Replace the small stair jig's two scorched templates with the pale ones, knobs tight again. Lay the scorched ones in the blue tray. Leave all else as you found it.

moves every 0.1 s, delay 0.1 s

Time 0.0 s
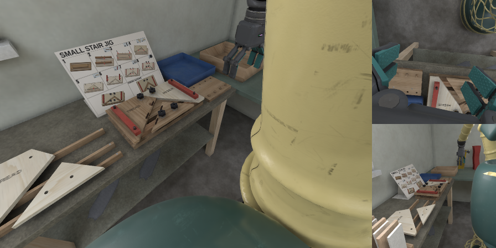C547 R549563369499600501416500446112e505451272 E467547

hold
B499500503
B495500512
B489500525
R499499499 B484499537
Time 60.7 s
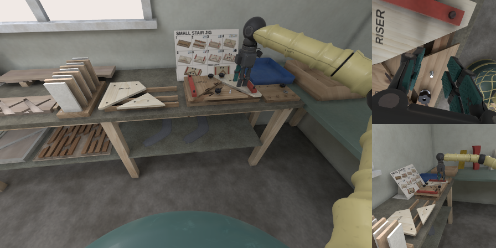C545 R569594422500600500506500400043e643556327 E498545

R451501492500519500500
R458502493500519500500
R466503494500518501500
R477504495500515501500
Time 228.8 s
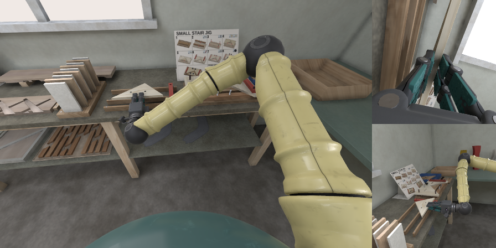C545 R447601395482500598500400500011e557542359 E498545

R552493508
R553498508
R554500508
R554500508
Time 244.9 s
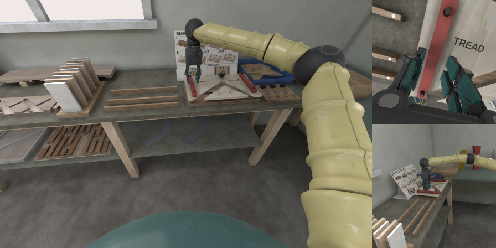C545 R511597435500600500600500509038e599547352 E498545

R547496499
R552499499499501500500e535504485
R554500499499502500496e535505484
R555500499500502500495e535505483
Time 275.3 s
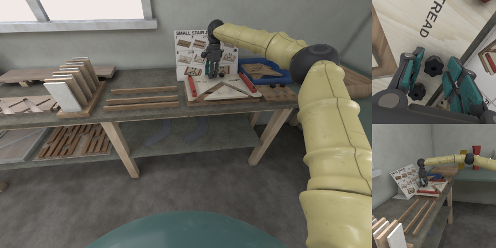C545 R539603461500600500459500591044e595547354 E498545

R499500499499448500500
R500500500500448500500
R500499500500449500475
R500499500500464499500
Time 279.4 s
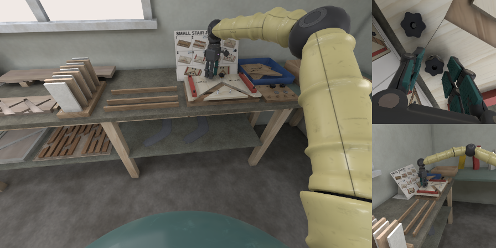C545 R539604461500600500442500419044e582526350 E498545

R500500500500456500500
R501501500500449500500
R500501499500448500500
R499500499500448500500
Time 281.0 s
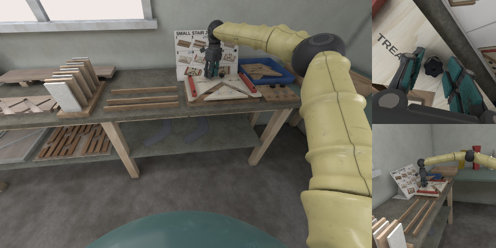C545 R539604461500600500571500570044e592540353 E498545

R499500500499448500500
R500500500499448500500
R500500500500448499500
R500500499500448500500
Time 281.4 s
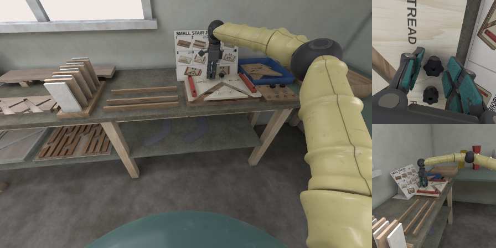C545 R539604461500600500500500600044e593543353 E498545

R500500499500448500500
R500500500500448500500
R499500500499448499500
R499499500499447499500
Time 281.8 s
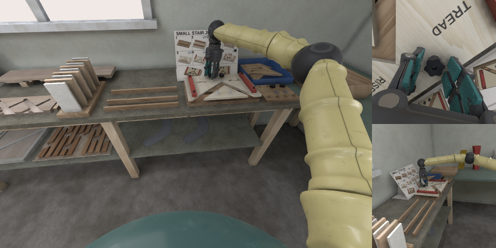C545 R539604460500600500429500571044e595546353 E498545

R499500500500447500500
R500500500500449500476e503509501
R500500499500464500500
R500500499500484500500
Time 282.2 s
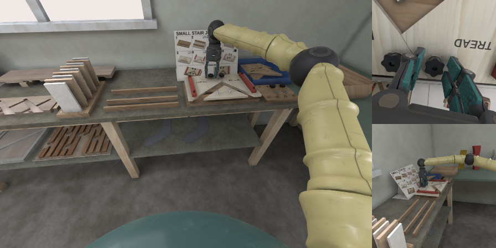C545 R539604461500600500400500503035e595548354 E498545

R501499499500511500500
R500499500500536500500
R500499500500549500500
R500499500500552500500
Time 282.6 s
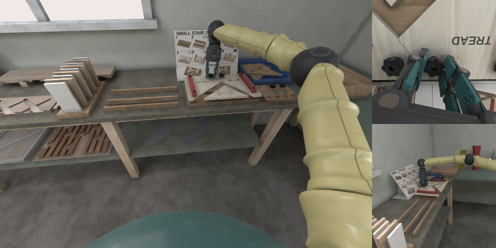C545 R539604460500600500404500529029e596549354 E498545

R500499500500552500500
R500499500501552500500
R500499500501552500500
R501499500501552500500
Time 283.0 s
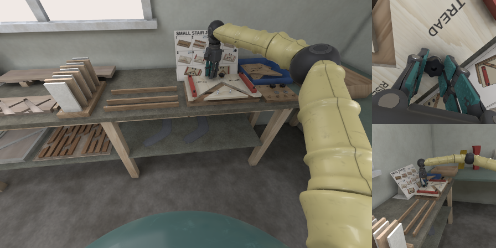C545 R539604460500600500453500588029e595547354 E498545

R501499500501551500500
R500499500501551500500
R500499500501552500500
R500499500501552500500
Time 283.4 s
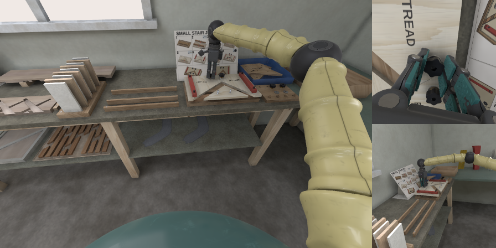C545 R539604460500600499528501596029e594544353 E498545

R501499500501551500500
R501499500501551499500
R500499500501552499500
R500498500501552499500
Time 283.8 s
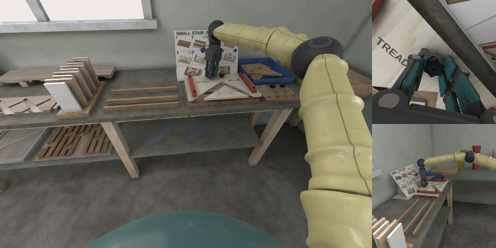C545 R539604460499600499587501549029e593542353 E498545

R500498500501551499500
R500498500501551499500
R500498500501552499500
R500498500501552499500
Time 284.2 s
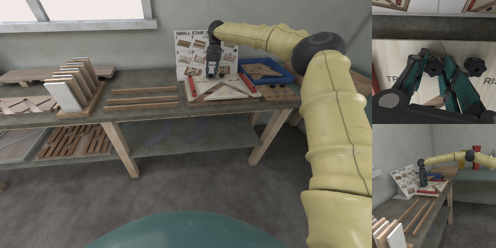C545 R539604460499600499596501474029e592539353 E498545

R500498500501551499500
R500498500501551499500
R500498500501552499500
R500498500501552499500
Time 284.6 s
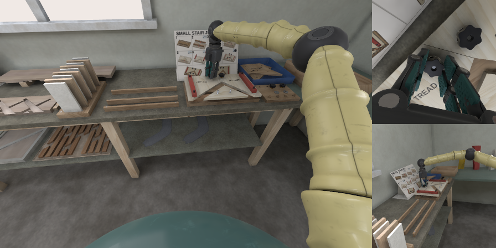C545 R539604460499600500550500414029e590536352 E498545

R500498500501551499500
R500498500500552499500e491488497
R500498500500553499500
R500498500501542499514
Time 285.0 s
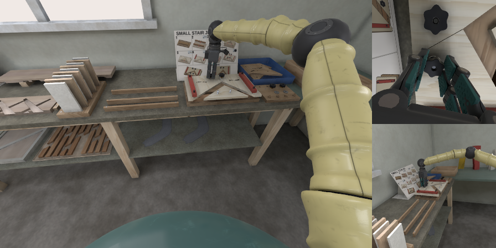C545 R539605460499600500475500403029e588532351 E498545

R500498500500521499500
R500498500500506499500
hold
hold
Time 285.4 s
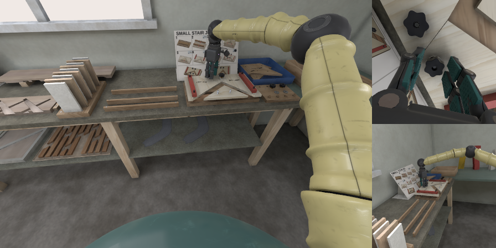C545 R539604461500600500448500415044e586529351 E498545

hold
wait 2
R500499499500479500500
R500499499500457500500
R500500500499449500500
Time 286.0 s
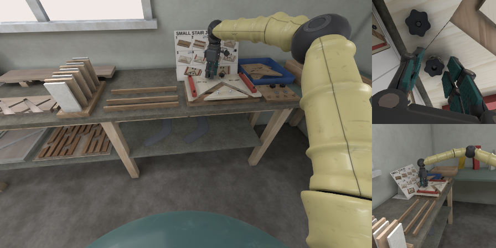C545 R539604460500600500459500409044e586530351 E498545

R500501500499448500500
R499501500500448500500
R500499500500448500500
R499500500500449500500
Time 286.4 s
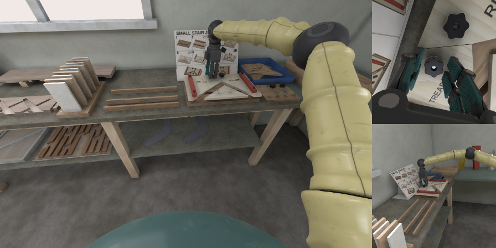C545 R539604460500600500535500406044e589534352 E498545

R499501500500449500500
R500500499500448499500
R500499499500448499500
R499500500499449500500
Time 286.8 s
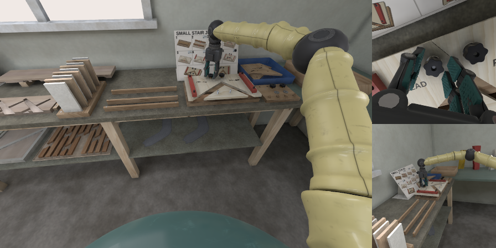C545 R539604460500600500591500458044e591537352 E498545

R499501500499449500500
R500500500500448500500
R500499499500448500500
R500499500500449499500
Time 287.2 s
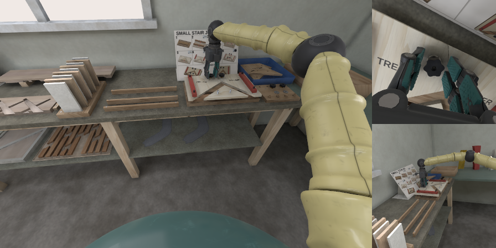C545 R539604460500600500594500534044e593541353 E498545

R500501500500449499500
R500500500499448500500
R500499499499448500500
R499500500500448500500
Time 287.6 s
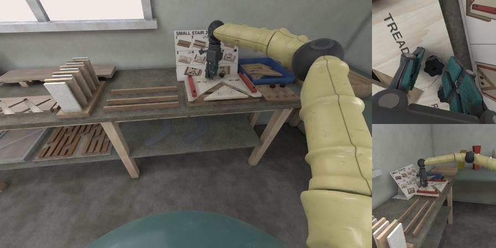C545 R539604460500600500543500590044e594543353 E498545

R499500500500449500500
R499500500499449499500
R500500500500448499500
R499500499500448500500
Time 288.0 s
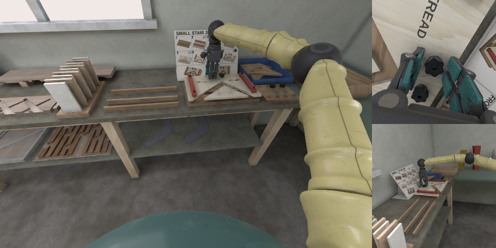C545 R539604460500600500468500595044e595546354 E498545

R500500499499449500500
R500500500499449500500
R499500500500448500500
R500499500500449500476
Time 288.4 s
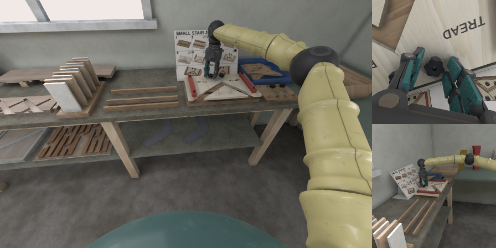C545 R539604460500600500411500545044e596548354 E498545

R500499500500464499500
R500500500500484499500
R500500499500511500500
R501499499500537500500
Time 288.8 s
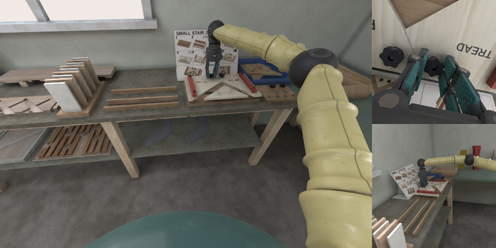C545 R539604460500600500400500493029e596550354 E498545

R501499499500550500500
R501499500500553500500
R500499500501554500500
R500499500501554500500
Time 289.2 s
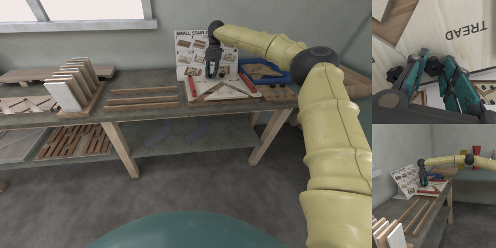C545 R539604460500600500416500554029e595548354 E498545

R500499500501554500500
R500499500501554500500
R500499500501553500500
R500499500501552500500
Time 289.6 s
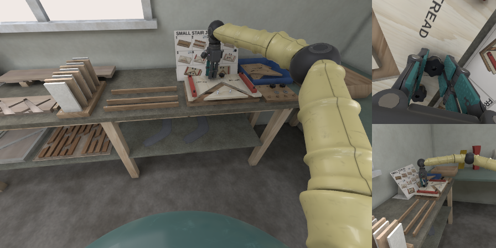C545 R539604460500600499481501598029e594546354 E498545

R500499500501552500500
R500499500501553499500
R500499500501553499500
R500499500501552499500
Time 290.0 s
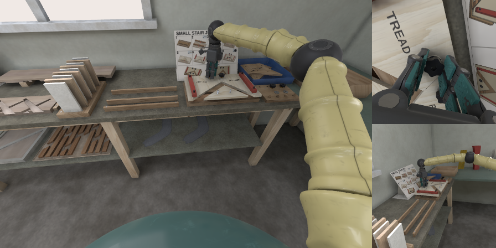C545 R539604460499600499556501583029e593543353 E498545

R500499500501552499500
R500499500501553499500
R500499500501553499500
R500499500501552499500
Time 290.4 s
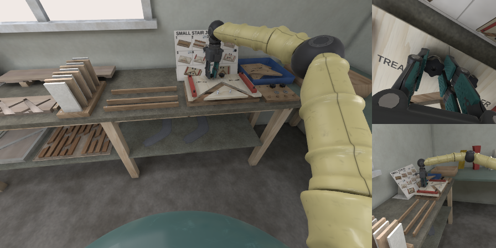C545 R539604460499600499598501518029e593541353 E498545

R500499500501552499500
R500498500501553499500
R500498500501553499500
R500498500501552499500
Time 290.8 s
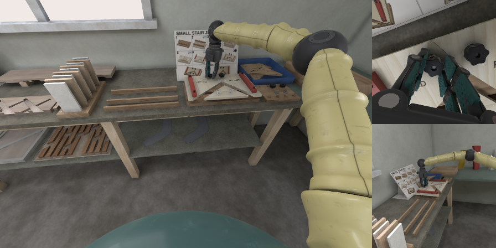C545 R539604460499600500582501443029e592537352 E498545

R500498500500548499500
R500498500500541499500
R500498500500533499500e493490498
R500498500500525499500
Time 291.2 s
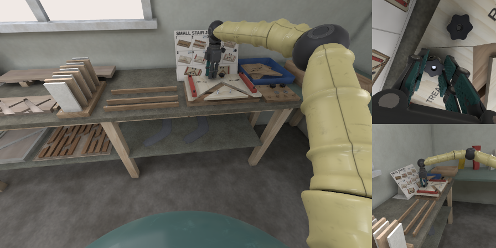C545 R539604460499600500525500403029e590534352 E498545

R500498500500515499500
hold
hold
R500498500500501499515
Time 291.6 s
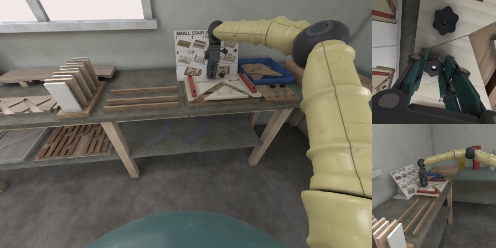C545 R539605460499600500502500400029e588532351 E498545

R500498500500501499514
hold
hold
hold
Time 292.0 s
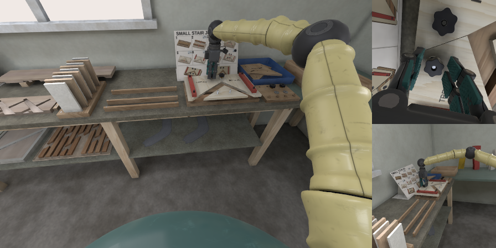C545 R539604461500600500501500400044e588532351 E498545

R500493499500497500500
R500484499500494500500
R503479499500490500500
R507480498500486500500
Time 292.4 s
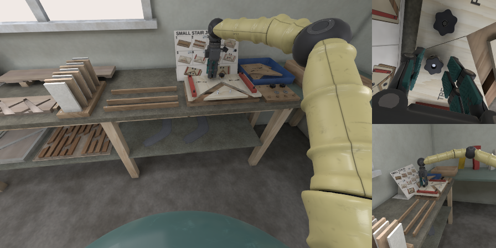C545 R539601460500600500506500400044e588531351 E498545

R519486495500484500500
R534493490500483500503
R546497487500483500500
R550499486499483500497
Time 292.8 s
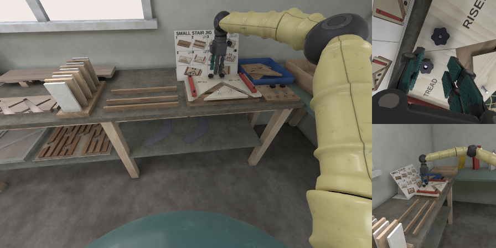C545 R548595458500600500528500404044e596528348 E498545

R551500486499484500500
R551499486500484500495
R552499485500483500500
R552499485499483499500
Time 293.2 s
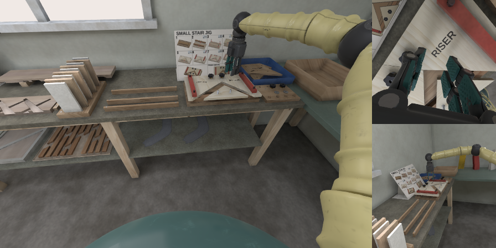C545 R570595452500600501551501414040e613528339 E498545

R551500486499484499500
R551500486499484500500
R552499485499483500500
R552499485500483500497
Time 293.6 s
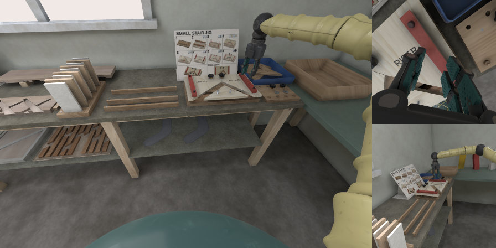C545 R592595445500600500571500430040e628530331 E498545

R551500485500484500500
R551500485499484499500
R550501486499484499500
R548502486500483500500
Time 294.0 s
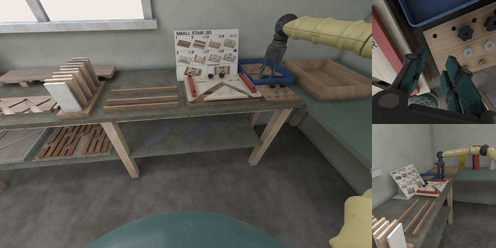C545 R615595439500600500587500450037e640533321 E498545

R539507488500483500500
R528515492500484499500
R515522496500484499503
R507525497499483499500
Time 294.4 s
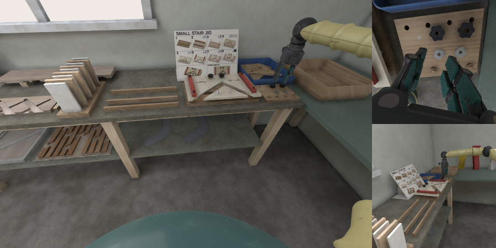C545 R632599434500600500596501473037e648537315 E498545

R503522498500486500496
R500516500500490500500
R499508500500494500500
hold
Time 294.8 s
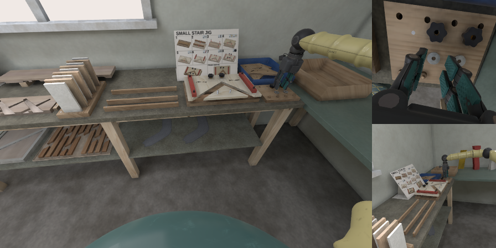C545 R634608433500600500600500494035e650541314 E498545

hold
hold
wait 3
R499507499
R499514499
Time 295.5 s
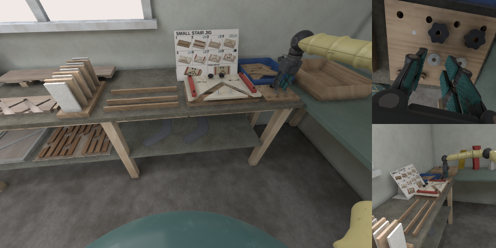C545 R634609433500600500600500496035e650542314 E498545

R499516499
R499511500500500500493
R499507500
R499504500
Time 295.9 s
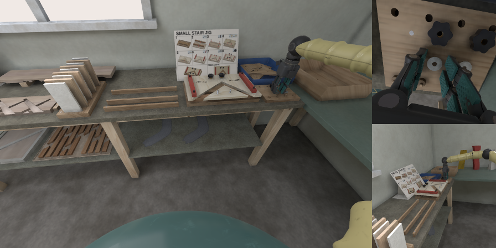C545 R634615433500600500600500496034e651544315 E498545

R500502499
hold
hold
R499500500500500499493
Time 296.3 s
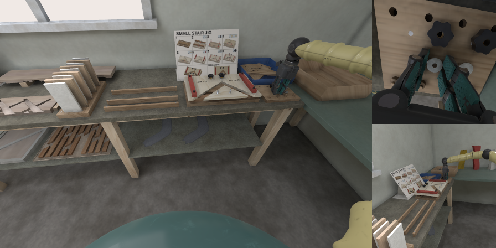C545 R634616433499600500600501496028e651544315 E498545

hold
hold
R500500500500499500496
hold
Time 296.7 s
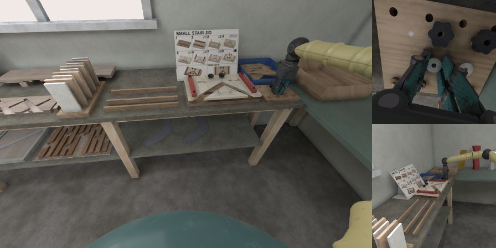C545 R634616433500600500600500496023e651544315 E498545

R500500500500500500500
hold
hold
R499491499500497500500
R499482499500493500500
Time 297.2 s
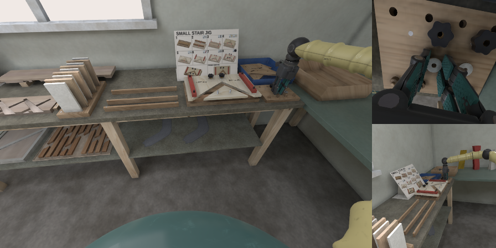C545 R634616433500600500600500497023e651544315 E498545

R499475500500489500500
R497474500500487500500
R495476499500485500500
R493478498499485500500
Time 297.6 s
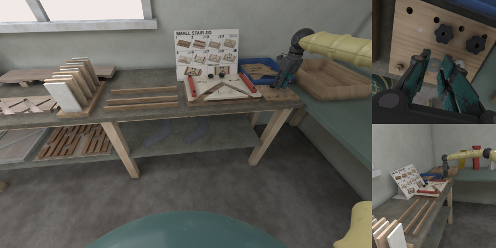C545 R633606433500600500599500514023e651541314 E498545

R490480498499485500500
R485482498500485500500
R478485496500485500500
R470487494500485500500e498496501
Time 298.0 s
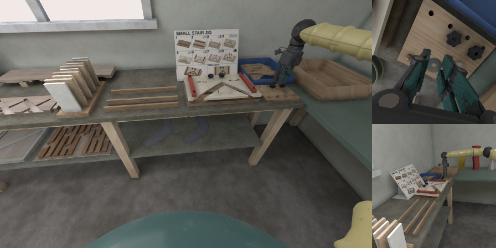C545 R628598432500600500593500536023e650538314 E498545

R459491492500485500500e498497501
R452495490500485500500
R449498490500485500500
R449499490499485500500
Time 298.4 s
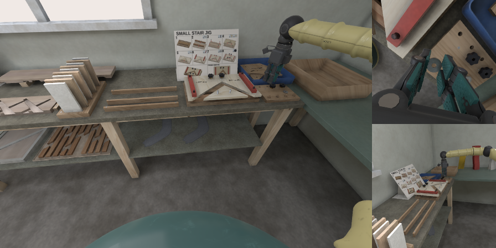C545 R610595428501600500582499557023e649536314 E498545

R448500490499485501500
R448499490500485501500
R448499489500484501500
R448499489500485501500
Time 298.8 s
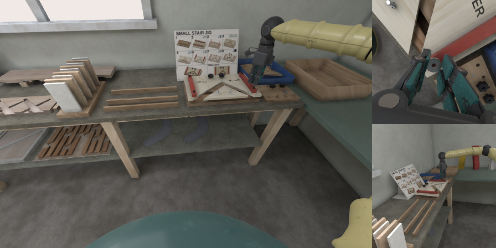C545 R588595424501600500567499574023e645534317 E498545

R448500490500485500500
R449500490499485500500
R450500490499485501500e484499514
R454501491500485501500
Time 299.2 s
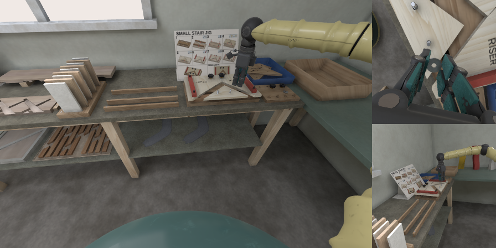C545 R566595420501600500548500588023e638531323 E498545

R463506492500485501500
R471510494500485501500
R481510496500488500500
R489507498500492500500
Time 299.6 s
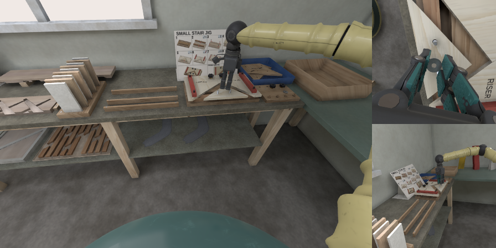C545 R551598417500600500528500596023e632531328 E498545

R494504498500495500500
hold
hold
hold
R493501502
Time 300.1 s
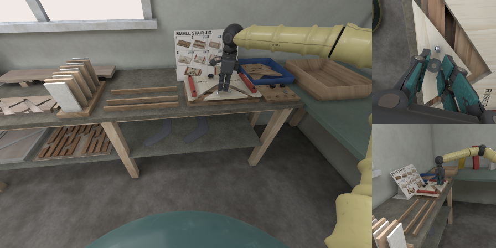C545 R549600416500600500522500598023e631532329 E498545

R486502503
R485503503
R490503502
R495504501
